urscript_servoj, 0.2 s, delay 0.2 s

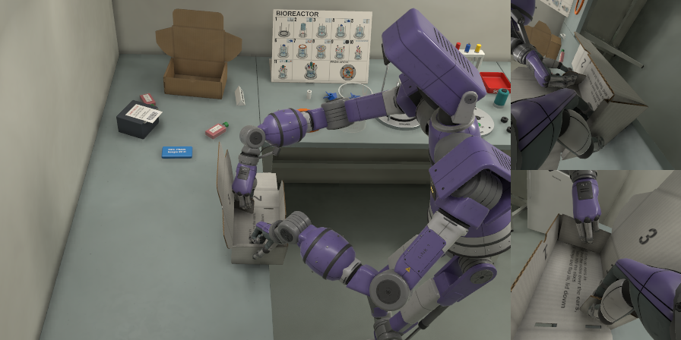R joints 68 29 -49 62 82 -67 -51, 550 -141 844, -11 1 -99, 40 92 -4, 0, tips 14 39 124, 19 51 125, 7 50 124, -10 44 55. L joints 52 27 -46 93 43 -59 -53, 535 63 848, 48 18 -86, -11 98 14, 10, tips 15 -37 123, 23 -62 124, 6 -62 124, -10 -42 57. Torso joints 479. Base. Camera 624 1122 2137, -5 -74 -67, -100 3 4
servoj([1.1881, 0.5140, -0.8634, 1.0906, 1.4271, -1.1745, -0.8818]) # right
rq_move(255) # right
set_thumb([0.014, 0.039, 0.124]) # right
set_index([0.019, 0.051, 0.125]) # right
set_middle([0.007, 0.050, 0.124]) # right
set_ring([-0.010, 0.044, 0.055]) # right
servoj([0.9152, 0.4633, -0.8103, 1.6307, 0.7421, -1.0211, -0.9249]) # left
rq_move(228) # left
set_thumb([0.015, -0.037, 0.123]) # left
set_index([0.023, -0.062, 0.124]) # left
set_middle([0.006, -0.062, 0.124]) # left
set_ring([-0.010, -0.042, 0.057]) # left
set_torso([0.479])
set_base([0.000, 0.000, 0.0000])

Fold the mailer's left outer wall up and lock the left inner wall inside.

servoj([1.1952, 0.4853, -0.8718, 1.0141, 1.4349, -1.1888, -0.9102]) # right
set_thumb([0.020, 0.070, 0.108]) # right
set_index([0.020, 0.036, 0.118]) # right
set_middle([0.004, 0.037, 0.117]) # right
set_ring([-0.010, 0.043, 0.055]) # right
servoj([0.9016, 0.5058, -0.7760, 1.5921, 0.9760, -0.9126, -1.1107]) # left
rq_move(254) # left
set_thumb([0.018, -0.063, 0.111]) # left
set_index([0.021, -0.051, 0.120]) # left
set_middle([0.005, -0.050, 0.119]) # left
set_ring([-0.010, -0.043, 0.056]) # left
